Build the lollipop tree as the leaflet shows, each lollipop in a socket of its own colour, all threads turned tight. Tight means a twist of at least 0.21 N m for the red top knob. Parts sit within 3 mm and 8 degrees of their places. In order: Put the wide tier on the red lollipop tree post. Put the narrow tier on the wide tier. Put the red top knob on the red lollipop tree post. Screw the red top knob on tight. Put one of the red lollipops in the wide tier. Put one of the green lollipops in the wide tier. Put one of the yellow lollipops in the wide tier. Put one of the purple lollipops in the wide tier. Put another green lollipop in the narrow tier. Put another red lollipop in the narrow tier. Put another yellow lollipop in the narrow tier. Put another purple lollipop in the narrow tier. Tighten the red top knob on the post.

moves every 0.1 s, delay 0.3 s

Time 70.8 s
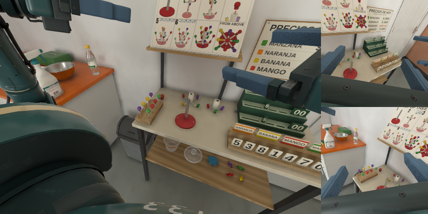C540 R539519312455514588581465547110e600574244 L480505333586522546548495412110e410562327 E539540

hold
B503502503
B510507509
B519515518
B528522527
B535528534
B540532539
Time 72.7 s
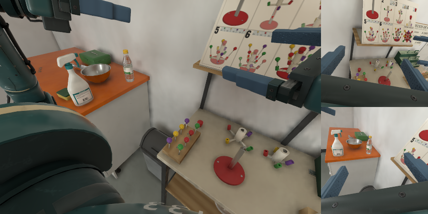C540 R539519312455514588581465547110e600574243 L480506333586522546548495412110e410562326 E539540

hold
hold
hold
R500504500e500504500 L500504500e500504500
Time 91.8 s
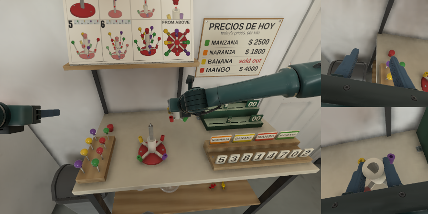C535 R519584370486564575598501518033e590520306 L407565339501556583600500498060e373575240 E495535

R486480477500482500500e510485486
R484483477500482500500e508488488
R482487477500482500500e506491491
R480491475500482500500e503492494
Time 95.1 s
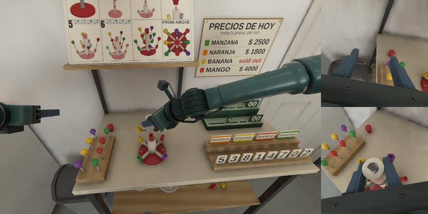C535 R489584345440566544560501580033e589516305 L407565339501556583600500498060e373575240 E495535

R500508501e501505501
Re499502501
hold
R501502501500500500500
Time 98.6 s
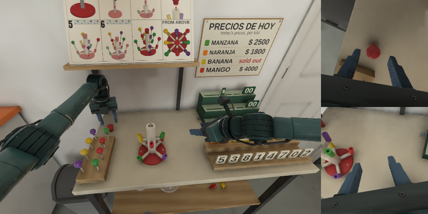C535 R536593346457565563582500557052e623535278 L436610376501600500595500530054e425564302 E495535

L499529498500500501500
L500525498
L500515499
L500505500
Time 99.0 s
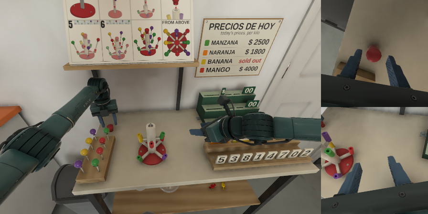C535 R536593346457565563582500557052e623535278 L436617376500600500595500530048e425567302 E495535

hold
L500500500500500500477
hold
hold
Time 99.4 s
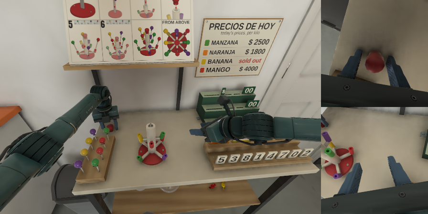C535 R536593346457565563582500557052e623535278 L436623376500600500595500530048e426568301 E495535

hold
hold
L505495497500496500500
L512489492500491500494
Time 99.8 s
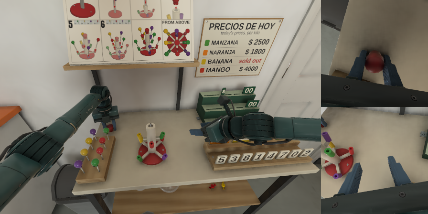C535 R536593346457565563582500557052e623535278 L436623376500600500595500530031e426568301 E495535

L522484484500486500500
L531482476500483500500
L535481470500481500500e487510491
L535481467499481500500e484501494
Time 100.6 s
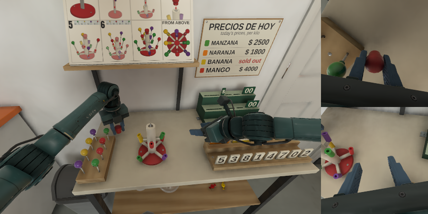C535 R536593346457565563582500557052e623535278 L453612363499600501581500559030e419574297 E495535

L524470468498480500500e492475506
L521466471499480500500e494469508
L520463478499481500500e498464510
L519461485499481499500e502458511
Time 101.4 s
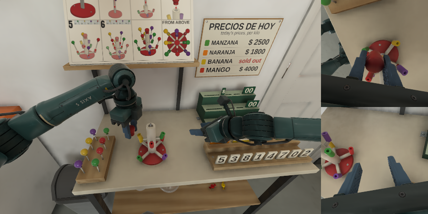C535 R536593346457565563582500557052e623535278 L475585337500600500531500595030e414549302 E495535

L526497510500485500500e522482505
L518505503500489499500
L509506499500494499500
L503503499
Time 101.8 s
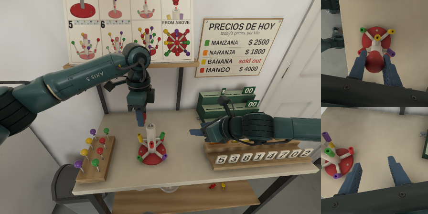C535 R536593346457565563582500557052e623535278 L487576342499600500504500600030e424537306 E495535

hold
hold
hold
L500501501501500501500
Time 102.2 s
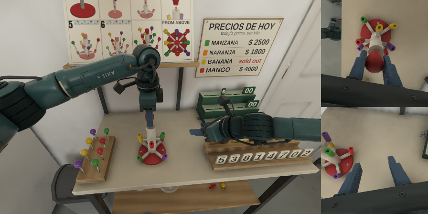C535 R536593346457565563582500557052e623535278 L491578342500600500496500600030e426537306 E495535

L501504502
L502505503502500501500
L501505502
L500505500
L500506500
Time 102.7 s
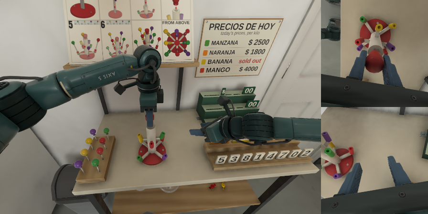C535 R536593346457565563582500557052e623535278 L491578342499600501496499600030e426537306 E495535

L500506500
L500506500
L500505500
hold
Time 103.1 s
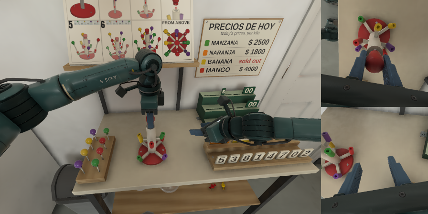C535 R536593346457565563582500557052e623535278 L491581343499600502496498600030e427538306 E495535

L500501500
hold
hold
L500501500500523500500
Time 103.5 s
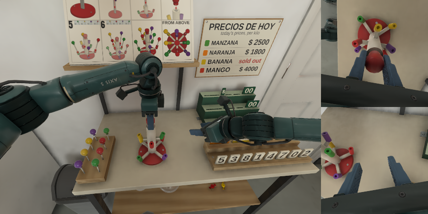C535 R536593346457565563582500557052e623535278 L491583343499600502496498600031e426539306 E495535

L500501499499545500500
L500501499499554500500
L499501499499554500500
L499501499499554501500
L499501499499554501500
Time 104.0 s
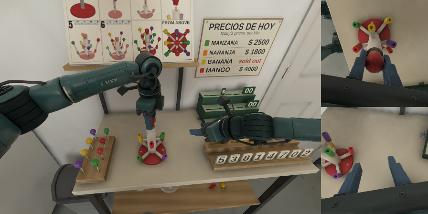C535 R536593346457565563582500557052e623535278 L491583343499600502546499589031e426539306 E495535

L499501499499554501500
L498501499499554501500
L498501499499555501500
L498501499499555501500
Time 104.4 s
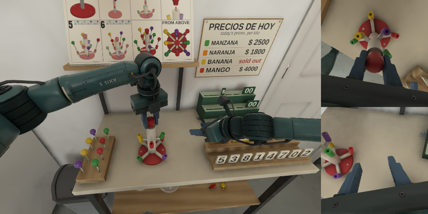C535 R536593346457565563582500557052e623535278 L491583342500600502593500538031e426539306 E495535

L498501500500554501500
L498501500500554501500
L498501500500554502500
L498501500500554502500
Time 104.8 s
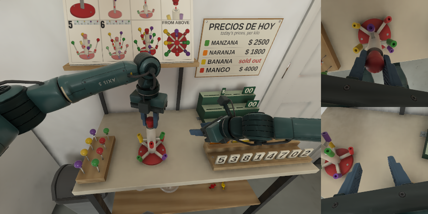C535 R536593346457565563582500557052e623535278 L491583342500600502587501450031e425539306 E495535

L498501500500554501500
L498501501500554501500
L498501501500554501500
L498501501500554501500
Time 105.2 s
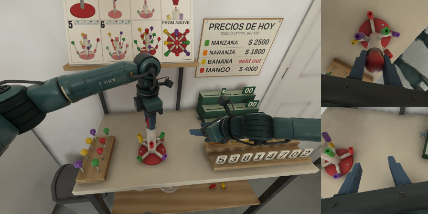C535 R536593346457565563582500557052e623535278 L491583342500600502534502406030e425539306 E495535

L499501501500554501500
L499501501500554501500
L499501501500554501500
L499501501500554501500
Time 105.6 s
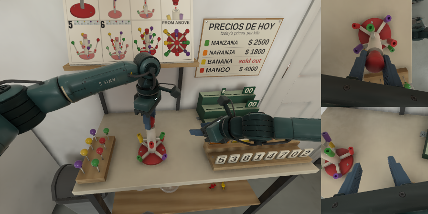C535 R536593346457565563582500557052e623535278 L491583343500600502456501410030e425539306 E495535

L499501501500554501500
L500501501500554501500
L500501501500554501500
L500501500500554501500
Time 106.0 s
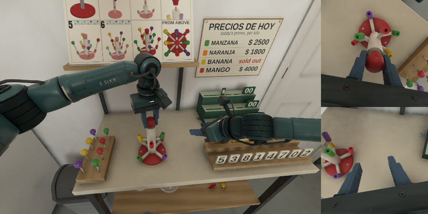C535 R536593346457565563582500557052e623535278 L491583343500600502405500469030e426539306 E495535

L500501500500554502500
L500501500500551502500
L500501500500532501500
L499501500500512501500
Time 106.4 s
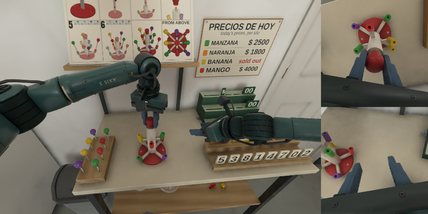C535 R536593346457565563582500557052e623535278 L491583343500600502412499547030e426539306 E495535

hold
hold
L500501501500499501513
hold
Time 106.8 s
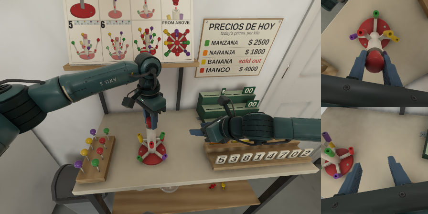C535 R536593346457565563582500557052e623535278 L491583343500600502437499577030e426539306 E495535

hold
L500500500
L500499499
L499498499
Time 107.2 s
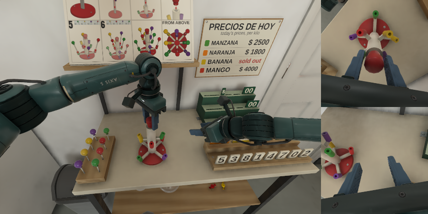C535 R536593346457565563582500557052e623535278 L491583343499600501436499577043e426539306 E495535

L499497499500497500500
L499498500500478500500
L500499500500456500500
L500500500501446499500
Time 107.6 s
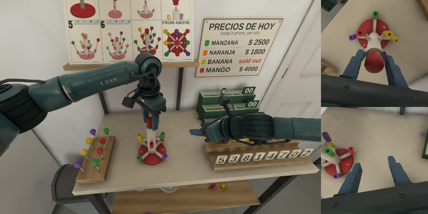C535 R536593346457565563582500557052e623535278 L491582343499600502435498576043e426538306 E495535

L500500500501445499500
L500500500500445500500
L500500500500445500500
L500500500500445500500
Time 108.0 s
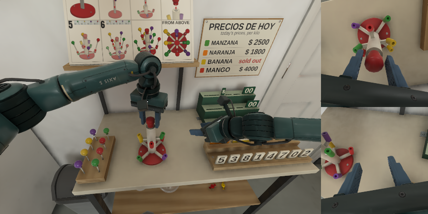C535 R536593346457565563582500557052e623535278 L491582343499600502401499514043e426538306 E495535

L500500500501444499500
L500500500501444499500
L500500500500445500500
L500500500500445500500
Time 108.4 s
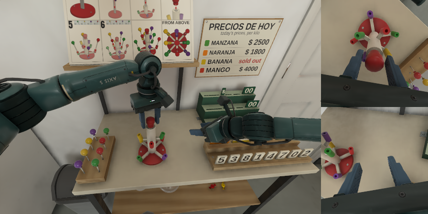C535 R536593346457565563582500557052e623535278 L491582343499600501416500445043e426538306 E495535

L500500500501445500500
L500500500501445499500
L500500500501445499500
L500500500500444499500
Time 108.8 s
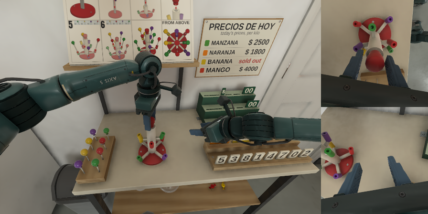C535 R536593346457565563582500557052e623535278 L491582343499600501483501401043e426538306 E495535

L500500500500444500500
L500500500500445500500
L500500500500445500500
L500500500501445500500
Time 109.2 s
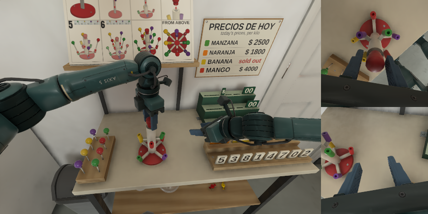C535 R536593346457565563582500557052e623535278 L491582343499600502561502421043e426538306 E495535

L500500500501445500500
L500500500501444499500
L500500500500444499500
L500500500500445500500
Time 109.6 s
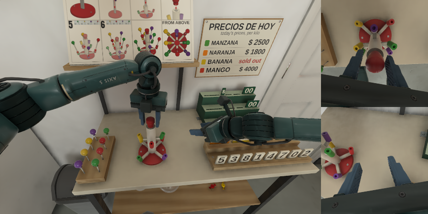C535 R536593346457565563582500557052e623535278 L491582343499600502600501490043e426538306 E495535

L500500500500445500500
L500500500501445500500
L500500500501445500500e500504500
L500500500500444499500
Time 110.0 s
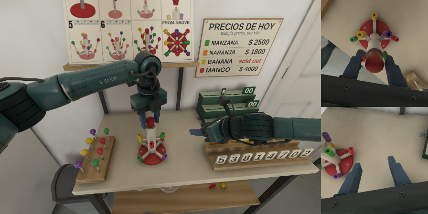C535 R536593346457565563582500557052e623535278 L491582343499600502568500574043e426538306 E495535

L500501500500448499500
L500500500500467500500
hold
hold
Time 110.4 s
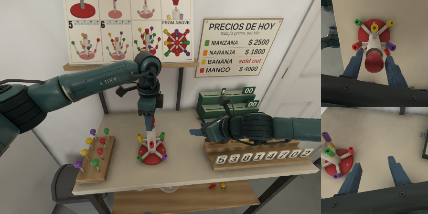C535 R536593346457565563582500557052e623535278 L491582343499600502494498600043e426539306 E495535

hold
L500500500500500500482
hold
hold
hold
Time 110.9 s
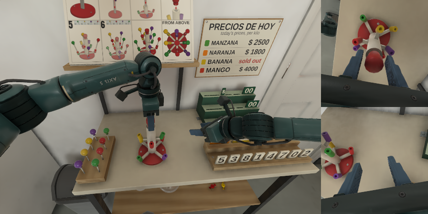C535 R536593346457565563582500557052e623535278 L491582343499600501483498599043e426539306 E495535

hold
hold
L500500501500512500494
L500500501500534500500
L500500501500550500500
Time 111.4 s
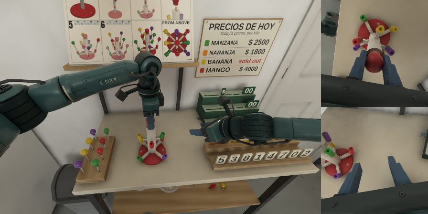C535 R536593346457565563582500557052e623535278 L491582343499600501483499599030e426539306 E495535

L500500500500555500500
L499500500500555500500
L499500500500555501500
L499500500500556501500
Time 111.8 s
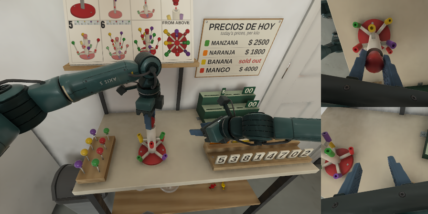C535 R536593346457565563582500557052e623535278 L491582343499600502545499589030e426539306 E495535

L499500500499556501500
L499500500499555501500
L499500500499555501500
L499500500499555501500
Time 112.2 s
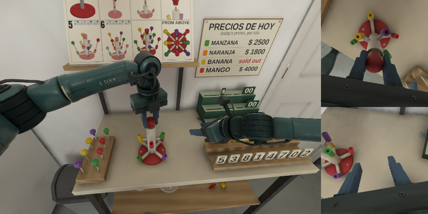C535 R536593346457565563582500557052e623535278 L491582343500600502593500537030e426539306 E495535

L499500500500555501500
L499500500500556501500
L499500500500556502500
L498500500500547502500
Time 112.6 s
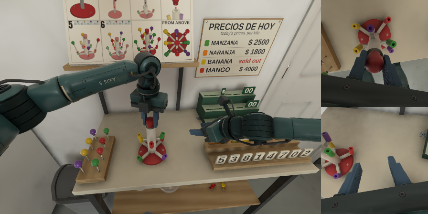C535 R536593346457565563582500557052e623535278 L491582343500600502591501458030e426539306 E495535

L498500500500532501500
L498500500500522501500
L499500500500519501500
L499500500500518501500
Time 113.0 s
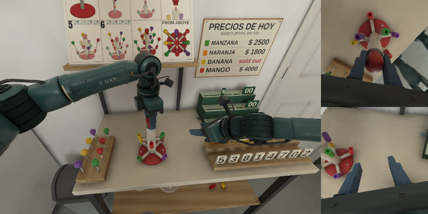C535 R536593346457565563582500557052e623535278 L491582343500600501539501408030e426539306 E495535

L499500501500518501500
L498500501500526501500
L498500501500541500500
L499500501500551500500
